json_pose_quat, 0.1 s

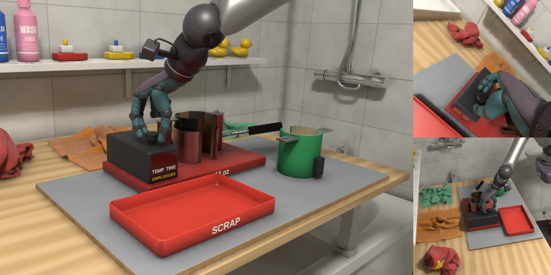R 549 438 124, -1 0 -100, 96 27 -1, 36, tips 15 21 124, 24 72 125, 6 72 125, -10 39 64, -22 40 57. Camera -112 792 324, 78 -57 -26, -59 -81 4
{"arm": {"position": [0.549, 0.438, 0.124], "rotation": [0.002, -0.605, -0.796, 0.002], "gripper": 0.036, "thumb": [0.015, 0.021, 0.124], "index": [0.024, 0.072, 0.125], "middle": [0.006, 0.072, 0.125], "ring": [-0.010, 0.039, 0.064], "little": [-0.022, 0.040, 0.057]}}

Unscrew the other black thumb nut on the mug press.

{"arm": {"position": [0.549, 0.438, 0.133], "gripper": 0.041, "thumb": [0.015, 0.018, 0.124], "index": [0.024, 0.075, 0.125], "middle": [0.006, 0.075, 0.125], "ring": [-0.010, 0.039, 0.065], "little": [-0.021, 0.040, 0.058]}}
